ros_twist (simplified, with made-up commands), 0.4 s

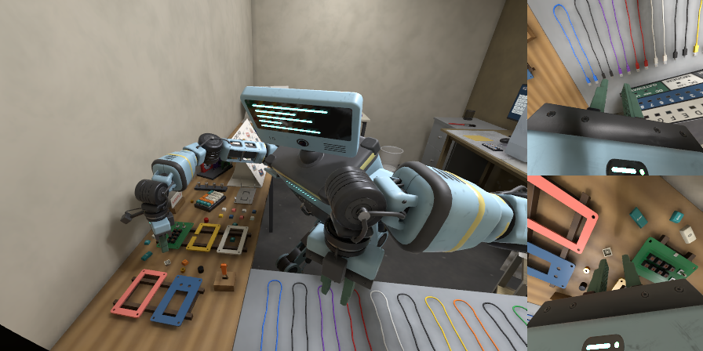R 668 -131 71, 4 -1 -100, 4 -100 1, 26. L 434 383 251, -1 0 -100, -34 94 1, 26. Base. Camera 699 560 645, -47 -75 -46, -85 53 -1

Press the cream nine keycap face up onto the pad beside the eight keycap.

right_twist: {linear: {x: 0.004, y: 0.002, z: -0.060}, angular: {x: -0.01, y: 0.10, z: 0.14}}
right_gripper: {position: 0.026}
left_twist: {linear: {x: 0.000, y: 0.000, z: 0.000}, angular: {x: 0.00, y: 0.00, z: 0.00}}
left_gripper: {position: 0.026}
cmd_vel: {linear: {x: 0.000, y: 0.000}, angular: {z: 0.000}}
